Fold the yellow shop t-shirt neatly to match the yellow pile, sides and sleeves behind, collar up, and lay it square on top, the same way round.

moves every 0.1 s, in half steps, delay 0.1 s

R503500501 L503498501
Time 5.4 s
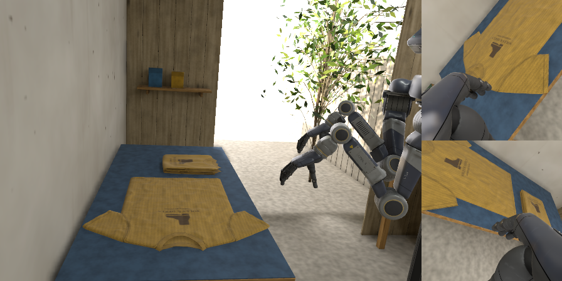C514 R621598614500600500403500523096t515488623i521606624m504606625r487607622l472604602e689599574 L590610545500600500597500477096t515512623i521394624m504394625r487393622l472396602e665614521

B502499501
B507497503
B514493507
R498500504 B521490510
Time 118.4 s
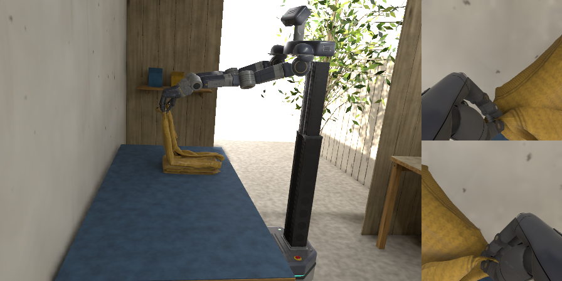C514 R435582775470595496410470467000t516535623i522547625m504544624r487547622l473549609e540533828 L440582720470595496595530492000t517467624i521453625m508453626r488453621l473451610e556533738

R535528506 L535526504498500501500e515518524
R538526507 L538526504e516518525
R538524504 L538524504
R538524504 L537524503
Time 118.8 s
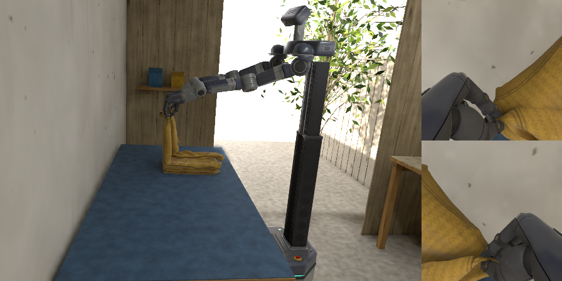C514 R440588776469595496410470468000t516535623i522547625m504544624r487547622l473549609e543537834 L446588721469595496595531491000t517467624i521453625m508453626r488453621l473451610e560537744

R538522504 L537522503
R540522503 L540522503
R540522503 L542522502
R540520503 L540522503
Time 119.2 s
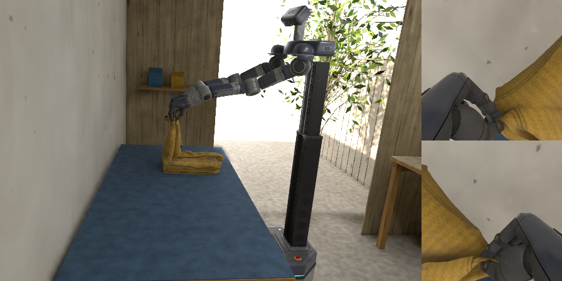C514 R448594777469595496410470468000t516535623i522547625m504544624r487547622l473549609e547543840 L454594722469595496595531491000t517467624i521453625m508453626r488453621l473451610e565543750

R538520504 L538522504
R536524505e517520515 L537524503e520516513
R538526504e518520514 L537524503
R535526504e521522511 L535524504
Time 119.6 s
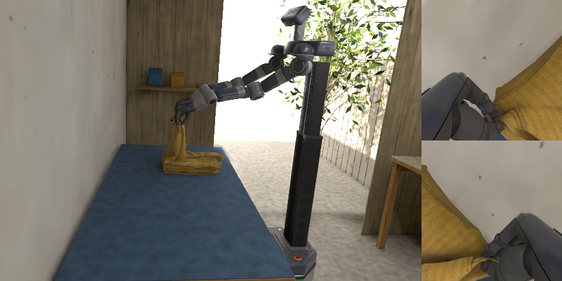C514 R456599778469595496410470468000t516535623i522547625m504544624r487547622l473549609e552549844 L462599723469595496595531491000t517467624i521453625m508453626r488453621l473451610e572549754

R535524504e521524508 L534526502
R535524504e521522508 L536526501
R535526504e523522507 L535526504
R534526502e522522505 L534526502
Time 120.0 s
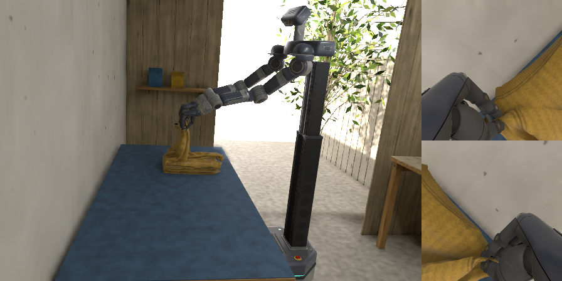C514 R464605779469595496410470468000t516535623i522547625m504544624r487547622l473549609e557555847 L469605724469595496595531491000t517467624i521453625m508453626r488453621l473451610e578554757

R534526505e524522504 L534526502
R533526503e524522504 L533528503
R531528504e524520504 L533526503
R530524502e523518502 L530524502
